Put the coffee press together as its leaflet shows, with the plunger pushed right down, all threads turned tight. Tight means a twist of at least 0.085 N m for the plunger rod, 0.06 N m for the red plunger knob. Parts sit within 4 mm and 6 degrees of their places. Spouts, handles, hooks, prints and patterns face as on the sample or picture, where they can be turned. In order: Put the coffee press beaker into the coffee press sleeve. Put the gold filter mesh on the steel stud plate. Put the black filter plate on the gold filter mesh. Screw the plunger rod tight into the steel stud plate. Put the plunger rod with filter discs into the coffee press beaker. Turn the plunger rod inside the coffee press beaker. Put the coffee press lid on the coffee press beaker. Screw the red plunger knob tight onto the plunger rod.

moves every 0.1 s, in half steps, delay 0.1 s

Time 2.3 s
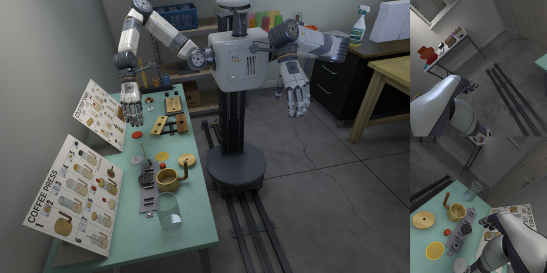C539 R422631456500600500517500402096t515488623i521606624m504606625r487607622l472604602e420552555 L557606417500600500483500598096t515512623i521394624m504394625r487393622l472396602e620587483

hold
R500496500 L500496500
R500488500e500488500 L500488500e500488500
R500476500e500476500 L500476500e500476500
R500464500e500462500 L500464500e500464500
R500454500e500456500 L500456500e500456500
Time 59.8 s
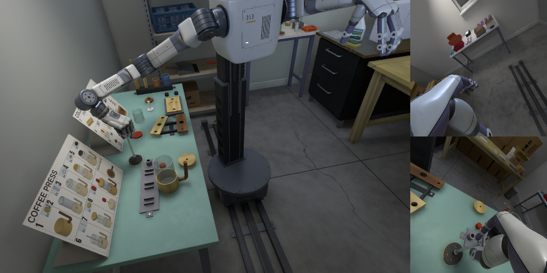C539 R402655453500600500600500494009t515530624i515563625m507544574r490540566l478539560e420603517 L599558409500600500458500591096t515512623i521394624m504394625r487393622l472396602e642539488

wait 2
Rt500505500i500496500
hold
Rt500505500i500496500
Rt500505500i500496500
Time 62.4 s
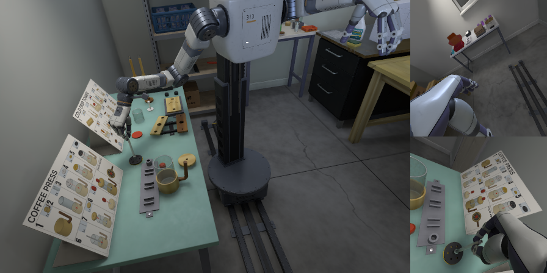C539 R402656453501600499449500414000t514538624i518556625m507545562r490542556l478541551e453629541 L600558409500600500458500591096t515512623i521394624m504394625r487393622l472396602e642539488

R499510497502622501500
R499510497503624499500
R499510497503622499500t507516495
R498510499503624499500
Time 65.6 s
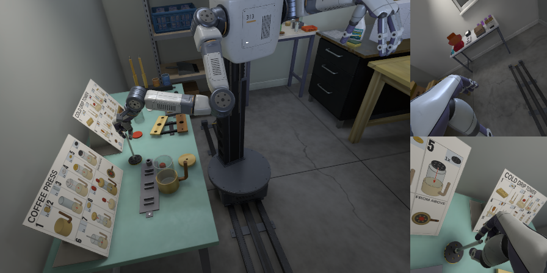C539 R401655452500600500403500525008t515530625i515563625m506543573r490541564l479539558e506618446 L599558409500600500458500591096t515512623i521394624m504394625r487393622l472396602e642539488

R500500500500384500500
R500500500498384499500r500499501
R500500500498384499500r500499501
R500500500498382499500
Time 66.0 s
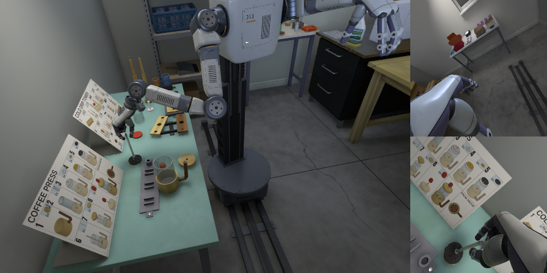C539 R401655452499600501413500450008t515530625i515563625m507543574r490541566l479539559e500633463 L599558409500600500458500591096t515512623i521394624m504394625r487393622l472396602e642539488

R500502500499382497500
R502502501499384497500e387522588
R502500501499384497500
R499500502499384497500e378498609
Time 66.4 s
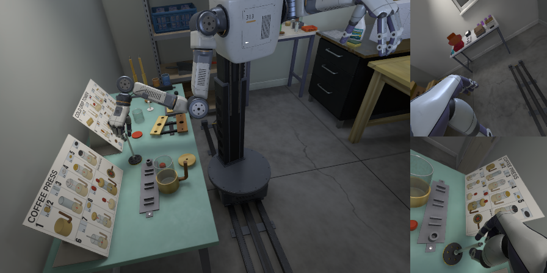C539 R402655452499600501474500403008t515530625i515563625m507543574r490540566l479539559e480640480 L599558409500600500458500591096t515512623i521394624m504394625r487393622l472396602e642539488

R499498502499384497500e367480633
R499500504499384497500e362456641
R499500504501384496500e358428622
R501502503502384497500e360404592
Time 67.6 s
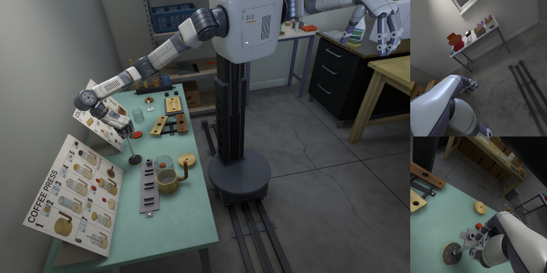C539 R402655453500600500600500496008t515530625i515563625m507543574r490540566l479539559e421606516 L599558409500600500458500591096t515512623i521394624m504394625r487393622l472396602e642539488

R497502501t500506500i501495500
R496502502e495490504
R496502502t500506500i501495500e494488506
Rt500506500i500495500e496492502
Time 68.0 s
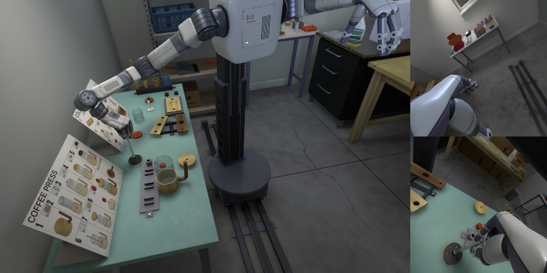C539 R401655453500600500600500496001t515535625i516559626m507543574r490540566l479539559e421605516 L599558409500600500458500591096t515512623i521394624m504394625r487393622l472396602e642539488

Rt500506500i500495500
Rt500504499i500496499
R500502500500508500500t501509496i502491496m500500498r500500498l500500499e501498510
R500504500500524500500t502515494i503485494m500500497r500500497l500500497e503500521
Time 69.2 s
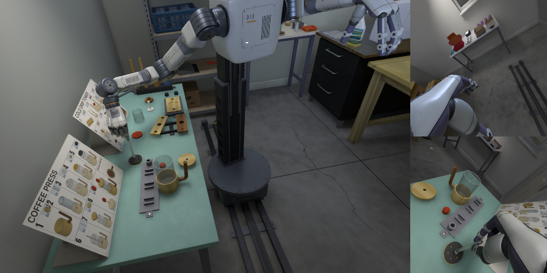C539 R401656453500600500528500404000t514538624i516556625m507544567r490540559l479540553e437618537 L599558409500600500458500591096t515512623i521394624m504394625r487393622l472396602e642539488

R498510499499622502500
R499510497500624500500
R499510497500622500500m500501498r499501499l500501499e587572452
R499510497502622501500e585574422
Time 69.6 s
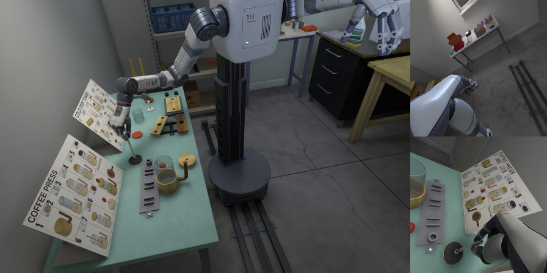C539 R401656453501600500449500414000t514538624i516556625m507544564r490541557l479541552e453629541 L600558409500600500458500591096t515512623i521394624m504394625r487393622l472396602e642539488

R498510499502622501500e577564397
R498510499503622499500r500502499e563550383
R498510499503624499500e550536373
R498510499503624499500e536522366
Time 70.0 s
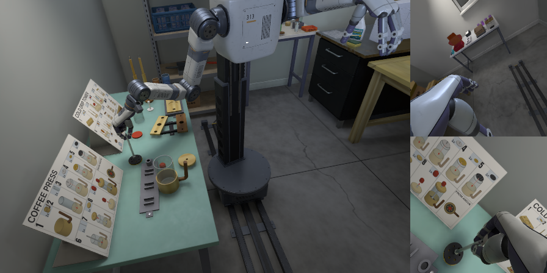C539 R401656453500600499402500479000t514538624i516556625m507545563r490542556l478542551e468641524 L600558409500600500458500591096t515512623i521394624m504394625r487393622l472396602e642539488

R498510499503622499500e534510357
R498510499503620499500e541496340
R498510499503618499500e553476317
R498508499501620498500e555446297
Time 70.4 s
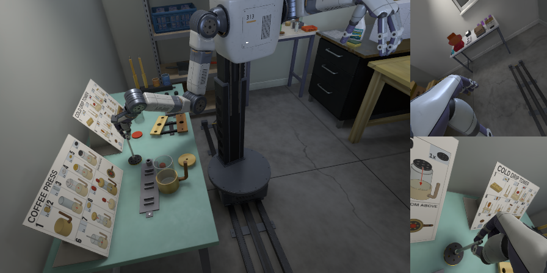C539 R400656453499600498418500557000t514538624i516556625m507545563r490543556l478541551e475644496 L600558409500600500458500591096t515512623i521394624m504394625r487393622l472396602e642539488

R501510498502622497500e539414298
R503510499502622497500e509388315
R503510499502622497500e477366339
R503510499502622497500e448352365
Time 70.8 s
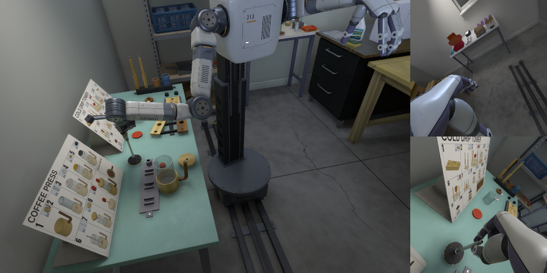C539 R400656453499600499486501599000t514538624i516556625m507545563r490543556l478541551e482629458 L600558409500600500458500591096t515512623i521394624m504394625r487393622l472396602e642539488

R502510497502598497500e440374413
R502510497502556497500e458428458
R504510498501520498500
R503510499501504498500
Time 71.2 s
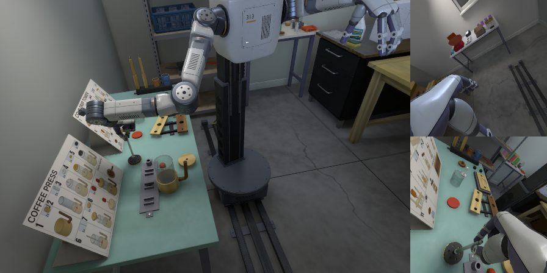C539 R400656453499600500540500592000t515538624i516555625m507545563r490543556l478541551e473606439 L599558409500600500458500591096t515512623i521394624m504394625r487393622l472396602e642539488

hold
R499510497
R499508497t503513496i502489496
R499504497t501505499i501496499
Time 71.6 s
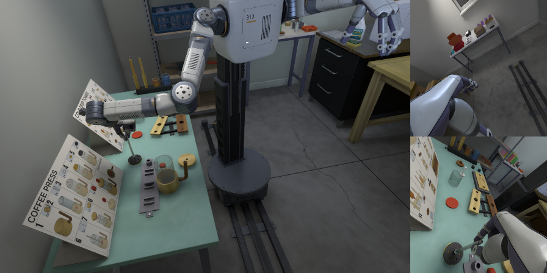C539 R401656453499600500541500591000t515538624i516556625m507545563r490543556l478541551e473606439 L600558409500600500458500591096t515512623i521394624m504394625r487393622l472396602e642539488

R499502497t500499500i500501500e500488493
R499498497t500497500i499503500e501486491
R501494498498494499500t500495500i499504500
R501494498498460499500t500494500i499506500m500498503r500499502l501498502
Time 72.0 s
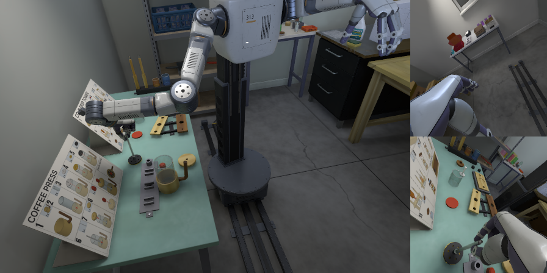C539 R401656453500600500541500591001t515535624i516558625m507545563r490543556l478541551e473604438 L599558409500600500458500591096t515512623i521394624m504394625r487393622l472396602e642539488

R500496500500420500500i499504500m500499507r500498506l501498505
R501500498502392501500r500499504l501498505
R501500498502384501500r500497504l500499503
R501500498500384500500m499500502r500498504l500500502
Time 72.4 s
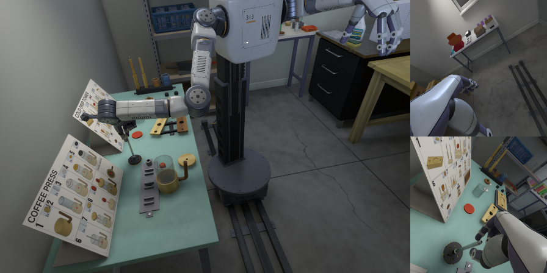C539 R401656453500600500487500599008t515530624i515563625m507543569r490541561l479539556e484610439 L599558409500600500458500591096t515512623i521394624m504394625r487393622l472396602e642539488

R500500500500386500500m499500502l500500502
R499500502500384500500m500500502
R502500501502384501500m500500502r500501501l500500502
R502500501501386503500m500500502r500501501
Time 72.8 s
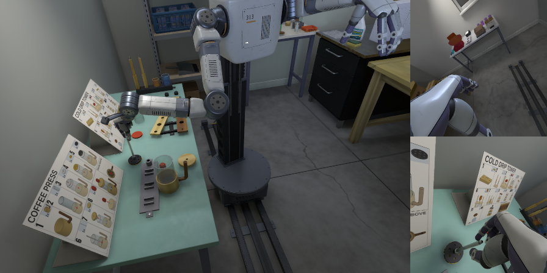C539 R401656453501600500421501561008t515530624i515563625m506543571r490539564l479539558e500620447 L599558409500600500458500591096t515512623i521394624m504394625r487393622l472396602e642539488

R502500501500386500500m500500502r500501501e505564580
R499500502500384500500r500500501
R499500502500384500500
R500502500498382499500
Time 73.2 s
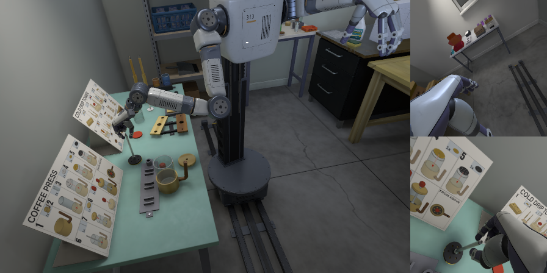C539 R401655453500600501401500487008t515530624i515563625m507543573r490540566l478539559e503632461 L599558409500600500458500591096t515512623i521394624m504394625r487393622l472396602e642539488

R500500500498384499500
R500502500499384497500m500500501
R499500502499384497500
R499502502499384497500e393504568
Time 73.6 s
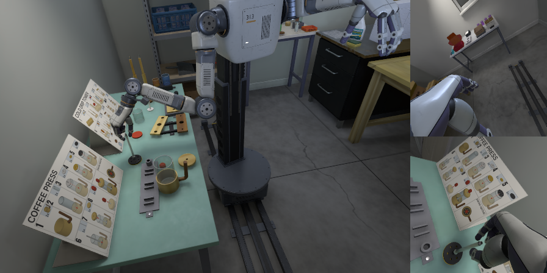C539 R401655453499600501439500421008t515530624i515563625m507543574r490540566l478539559e488642481 L599558409500600500458500591096t515512623i521394624m504394625r487393622l472396602e642539488

R499500502499384497500e391494572
R500500500499382497500e376482605
R500500500499384497500e363462632
R499500504499384497500e357436631
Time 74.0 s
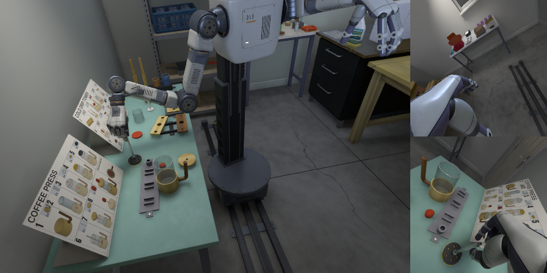C539 R401655452498600500514501401008t515530624i515563625m507543574r490540566l478539559e467641497 L599558408500600500458500591096t515512623i521394624m504394625r487393622l472396602e642539488

R499500504501386496500e354408605
R499500504502384497500e356386573
R499502502502386497500e365372538
R499502502501384498500e380362505
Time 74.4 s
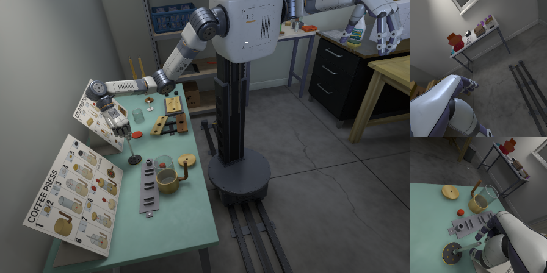C539 R401655453499600500580501440008t515530624i515563625m507543574r490540566l478539559e439625519 L599558409500600500458500591096t515512623i521394624m504394625r487393622l472396602e642539488

R499500502501388498500e402372474
R498500503501424498500e443416470
hold
hold
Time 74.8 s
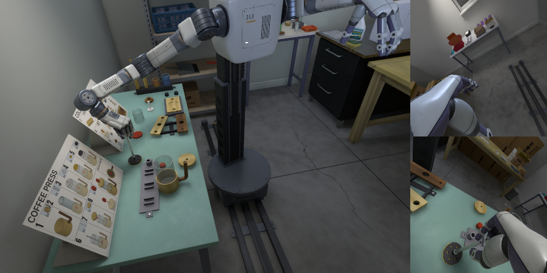C539 R401656453500600500600500498008t515530624i515563625m507543574r490540566l478539559e420603517 L599558409500600500458500591096t515512623i521394624m504394625r487393622l472396602e642539488

hold
hold
R498500499t500505500i500496500
R498502496
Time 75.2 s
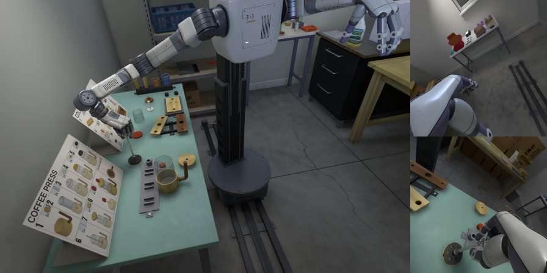C539 R401655453500600500600500498008t515530624i515563625m507543574r490540566l478539559e419602516 L599558409500600500458500591096t515512623i521394624m504394625r487393622l472396602e642539488

Rt500505500i500496500
Rt500505500i500495500
Rt500504500
R499500502500502500500i500495500
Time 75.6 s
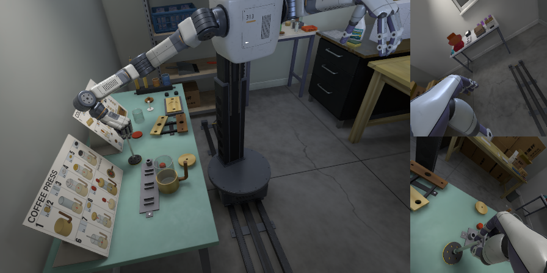C539 R401656453500600500600500498000t515536625i516558626m507543574r490540566l478539559e419602516 L599558409500600500458500591096t515512623i521394624m504394625r487393622l472396602e642539488

R499502502500514500500t501504498i501496498
R500504500500534500500t502510496i502490496m500500498r500501498l501500498
R502506501500568500500t502516494i503486494m500500497r500500497
R502504501500598500500m500500497r500500497l501501497
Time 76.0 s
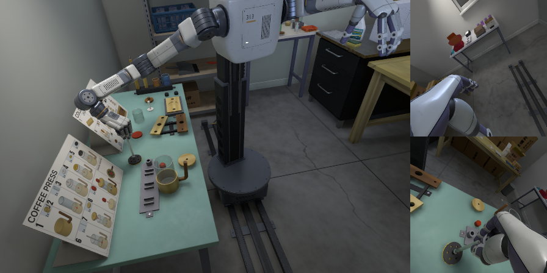C539 R401656453500600500599500483000t515537624i516556625m507543573r490540565l479539558e420603518 L599558409500600500458500591096t515512623i521394624m504394625r487393622l472396602e642539488

R501504503500614500500i502486495m500500497r500500497
R500504500500618500500t504515495m500500497r500500497l501500498
R500506500500622500500m500500497r500500497l500500498
R500508500500620500500t506514495m500500497r500500497l500500498
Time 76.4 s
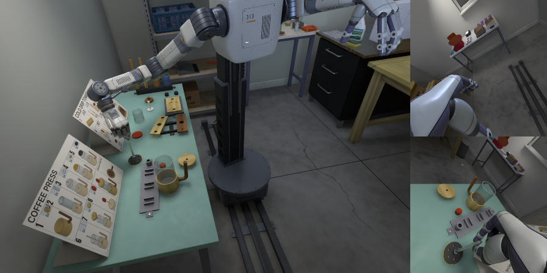C539 R401656453500600501560501420000t512538624i517555625m507543569r490540561l479540555e430613532 L599558409500600500458500591096t515512623i521394624m504394625r487393622l472396602e642539488

R500508500499620502500
R500508500499620502500t507515495m500500497r500501497l500501498
R501508498499620502500e583560512
R501510498500620500500t508515495i501488495m500500497l500501498e586570478
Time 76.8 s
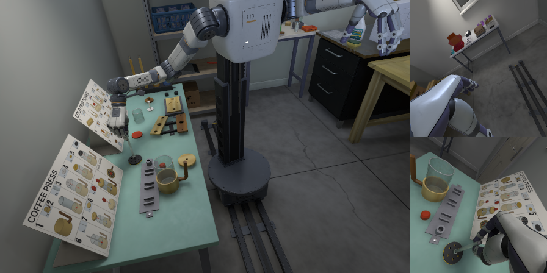C539 R401656453500600500483500401000t512538624i517555625m507543566r491541558l479540553e445622543 L599558409500600500458500591096t515512623i521394624m504394625r487393622l472396602e642539488

R501510498500620500500m500501498r499501499e586576446
R501510498500620500500
R501510498502620501500
R499510497503620499500t509515495m500501499r500502499l500501499
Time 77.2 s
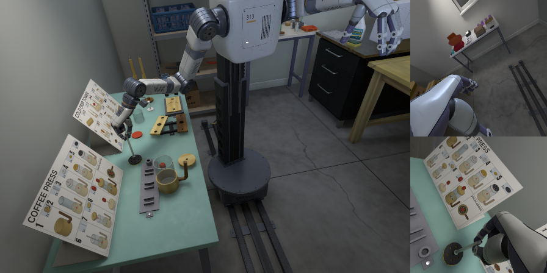C539 R401656453500600499417499445000t512538624i516555625m507544564r490542557l478541551e461635535 L600558409500600500458500591096t515512623i521394624m504394625r487393622l472396602e642539488

R499510497503620499500
R499510497503622499500e532522368
R499508497503620499500e525508363
R497508498503620499500e541496336
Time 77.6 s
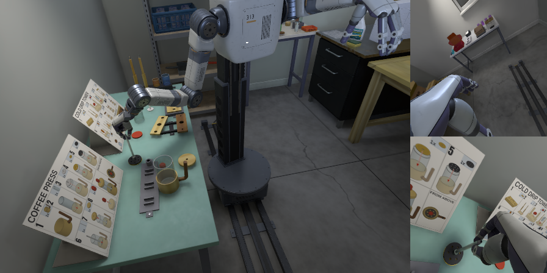C539 R400656453500600499403500522000t514538624i516555625m507545563r490543556l478542550e470643511 L600558409500600500458500591096t515512623i521394624m504394625r487393622l472396602e642539488

R498508499501620498500e562476304
R501508498502620497500e561446291
R504508498504620498500e539412298
R503508499504612498500e513396327
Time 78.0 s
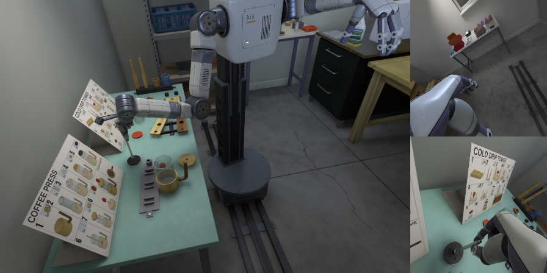C539 R400656453499600498449501586000t515538624i516555625m507545563r490543556l478542550e480639476 L600558409500600500458500591096t515512623i521394624m504394625r487393622l472396602e642539488

R503510499504574498500e499422392
hold
hold
R500508500501502498500
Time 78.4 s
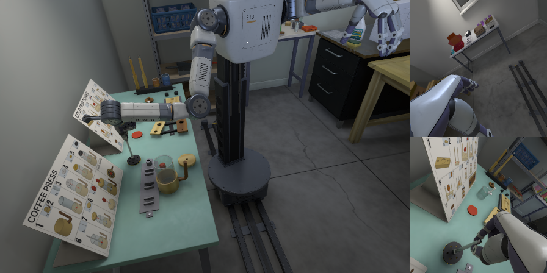C539 R400657453499600500490500599000t516537624i516555625m507545563r490543556l478542550e481624452 L599558409500600500458500591096t515512623i521394624m504394625r487393622l472396602e642539488

R501508498
hold
R501508498501514498500e497482483
R500508500498542499500e483448453
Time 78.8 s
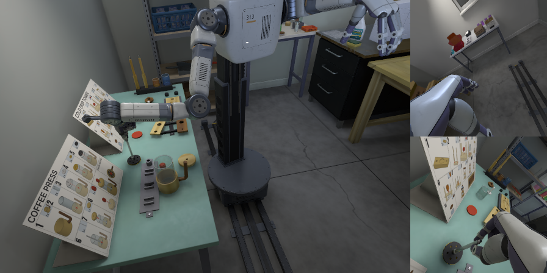C539 R400657453499600500491500600000t516538624i516555625m507545563r490543556l478542550e481624452 L599558409500600500458500591096t515512623i521394624m504394625r487393622l472396602e642539488

R499508497498566499500e466416432
R499508497499576497500e451402432
R499508497501560498500e454420453
R499508497501534498500e472456477
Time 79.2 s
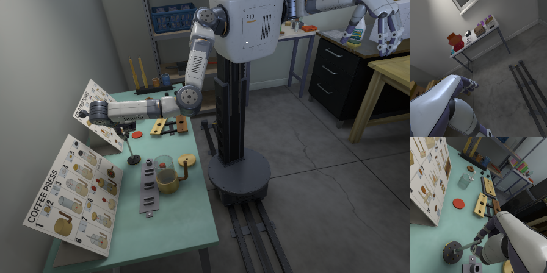C539 R400657453499600500533501594000t516537624i516555625m507545563r490543556l478542550e476611441 L600558409500600500458500591096t515512623i521394624m504394625r487393622l472396602e642539488

hold
hold
hold
R500504500t503512496i501491497
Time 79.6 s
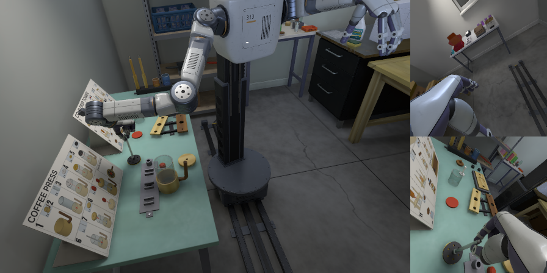C539 R400657453499600500541500591000t516537624i516555625m507545563r490543556l478542550e472605438 L600558409500600500458500591096t515512623i521394624m504394625r487393622l472396602e642539488

R500500500t501504499i500497499e500486493
R500496500t500499500i500501500e500480488
R498494499498492499500t501497500i500503500e505476484
R498496499500456500500t501495500i500504500e539484480
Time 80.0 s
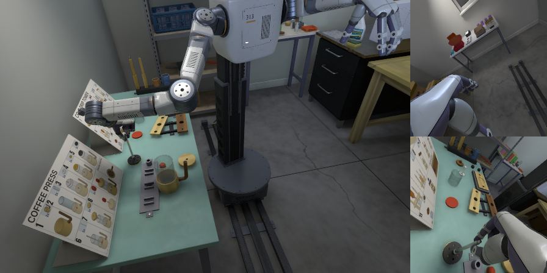C539 R400656453500600500541500591000t515536624i516557625m507545563r490543556l478542550e473603437 L599558409500600500458500591096t515512623i521394624m504394625r487393622l472396602e642539488

R501496498500416500500t500495500i499506500m500498503r500498504l500498504
R504498498500390500500m500499503r500499503l500499503
R501498498500384500500m500499507r500498507l501498505
R500500500502384501500r500499504l501499502e598540522
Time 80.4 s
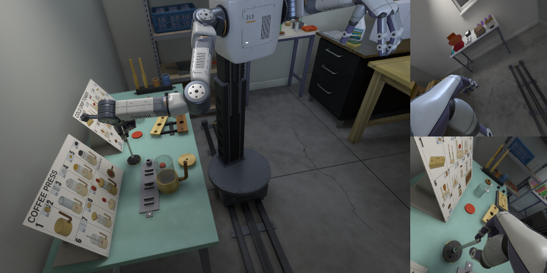C539 R401656452500600499486501599007t515531624i515562625m507544566r490542559l478541553e485604435 L599558409500600500458500591096t515512623i521394624m504394625r487393622l472396602e642539488

R499500502502384501500r500500504l500500502
R500500500502382501500m499500502r500500502l500500502
R500500500499384502500m499500502r500500502e556548542
R502500501499384502500m500500502r500500502l500500502
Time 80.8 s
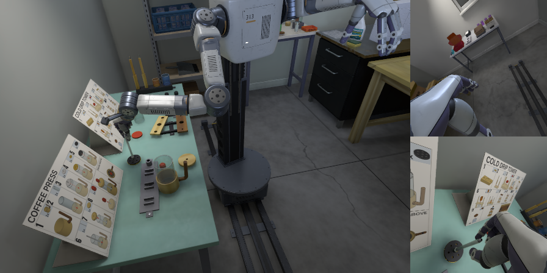C539 R400656452501600500420501560008t515530624i515563625m506543571r490541564l478540557e502611440 L599558409500600500458500591096t515512623i521394624m504394625r487393622l472396602e642539488

R501500503499384502500m500500502r500500502l500500502e505574568
R500500500500382500500m500500502r500499501
R498500499500382500500m500500502
R498500499500384500500
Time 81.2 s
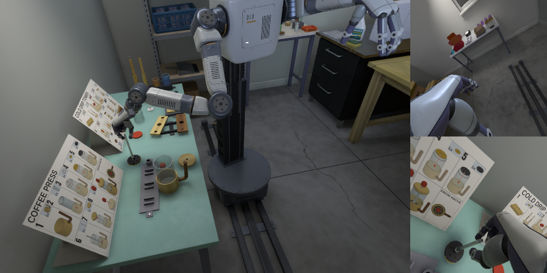C539 R401656452500600501401501486008t515530624i515563625m506543573r490540566l478540559e504625452 L599558409500600500458500591096t515512623i521394624m504394625r487393622l472396602e642539488

R500500500498384499500l501499501
R502500501498384499500
R500500500498384499500e395538594
R500500500499384497500
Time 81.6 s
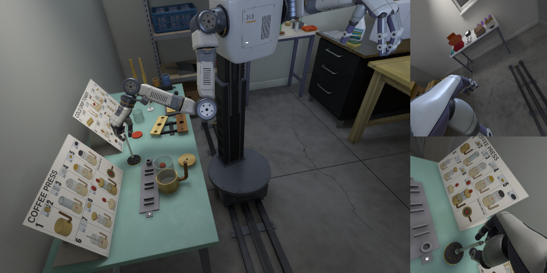C539 R401655452499600501440500420008t515530624i515563625m506543574r490540566l479539560e490637470 L599558409500600500458500591096t515512623i521394624m504394625r487393622l472396602e642539488

R501500503499382497500
R499500502499382497500e379496607
R499500502499382497500e370482635
R501500503501384496500e362460641
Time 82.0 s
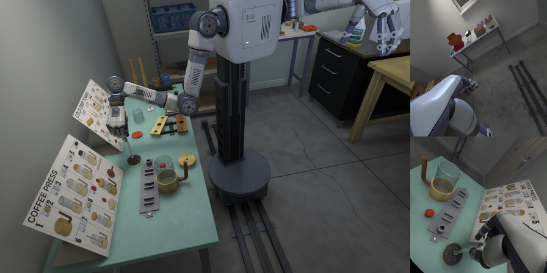C539 R400655452498600500515501401008t515530624i515563625m506543574r490540566l479539560e468640488 L599558408500600500458500591096t515512623i521394624m504394625r487393622l472396602e642539488

R502500504501384496500e361432619
R501500503501384496500e362408593
R501502503501386498500e368388562
R499502502501384498500e376372531
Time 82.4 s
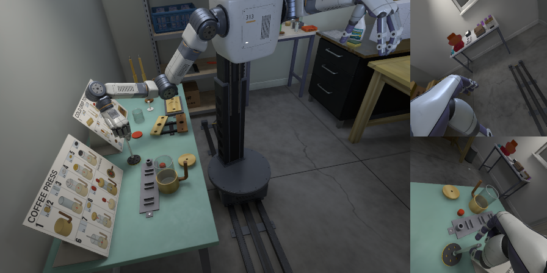C539 R401655452499600500581501441008t515530624i515563625m506543574r490540566l479539560e442629512 L599558409500600500458500591096t515512623i521394624m504394625r487393622l472396602e642539488

R499500504501392498500e395372503
R498500503502430497500
R498500503501470498500e475464491
hold
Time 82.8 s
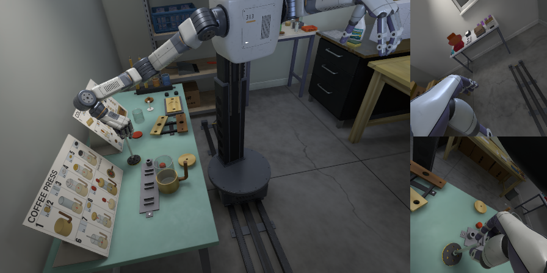C539 R401656453500600500600500498008t515530624i515563625m506543574r490540566l479539560e422607514 L599558409500600500458500591096t515512623i521394624m504394625r487393622l472396602e642539488

hold
hold
R497502501e496494499
R493504500e493486500
